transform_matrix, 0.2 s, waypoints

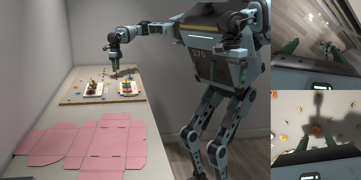R 408 -510 69, 0 1 -100, -79 -62 0, 53. L 450 394 214, 0 0 -100, 0 -100 0, 110. Base. Camera 1199 937 491, -51 -79 -33, -83 55 -2
right matrix: 0.618 -0.786 -0.003 0.408 -0.786 -0.618 0.005 -0.510 -0.006 -0.001 -1.000 0.069; gripper: 0.053
left matrix: 1.000 0.000 0.000 0.450 0.000 -1.000 0.000 0.394 0.000 0.000 -1.000 0.214; gripper: 0.110
base: 0.000 0.000 0.000

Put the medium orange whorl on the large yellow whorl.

right matrix: 0.618 -0.786 -0.003 0.409 -0.786 -0.618 0.005 -0.509 -0.006 -0.001 -1.000 0.056
